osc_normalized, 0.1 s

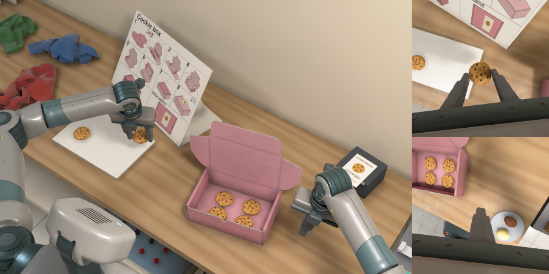R 588 -265 168, 6 21 -98, 10 -98 -20, 0. L 716 334 127, 26 9 -96, 30 -96 -1, 56. Base. Camera -335 -474 1581, 58 32 -75, 46 -89 -2

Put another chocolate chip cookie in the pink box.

[0.000, 0.000, 0.000, 0.000, 0.000, 0.000, 0.99, -0.089, -0.168, 0.003, -0.003, 0.008, -0.015, 0.15, 0.000, 0.000, 0.000]
